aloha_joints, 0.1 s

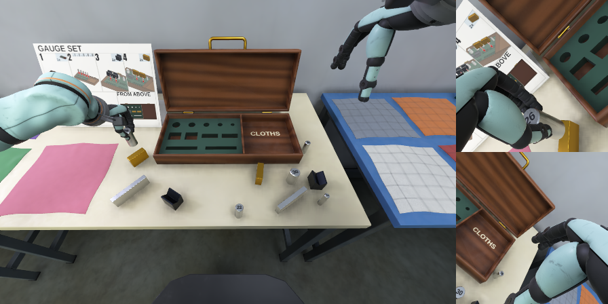R joints 121 85 -72 124 -119 105 -145, 423 -198 367, 0 0 -100, 100 0 0, 81, tips 13 -10 103, 18 89 104, 3 90 105. L joints 57 78 -42 118 84 -87 83, 515 283 152, 1 0 -100, -100 -3 -1, 17, tips 12 -22 104, 16 -51 105, 2 -53 105. Torso joints 237. Base. Head 0 43. Camera 144 0 517, 63 0 -77, 0 -100 0
[0.994, 1.356, -0.732, 2.065, 1.468, -1.525, 1.442, 0.21, 0.012, -0.022, 0.104, 0.016, -0.051, 0.105, 0.002, -0.053, 0.105, 2.106, 1.481, -1.255, 2.163, -2.069, 1.825, -2.535, 1.00, 0.013, -0.010, 0.103, 0.018, 0.089, 0.104, 0.003, 0.090, 0.105, 0.237, 0.000, 0.000, 0.000, -0.001, 0.751]

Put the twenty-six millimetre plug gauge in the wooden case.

[1.064, 1.228, -0.772, 1.970, 1.436, -1.566, 1.429, 0.03, 0.015, -0.054, 0.090, 0.017, -0.031, 0.096, 0.004, -0.040, 0.099, 2.105, 1.483, -1.255, 2.164, -2.068, 1.824, -2.535, 1.00, 0.013, -0.010, 0.103, 0.018, 0.089, 0.104, 0.003, 0.090, 0.105, 0.237, 0.000, 0.000, 0.000, 0.000, 0.751]
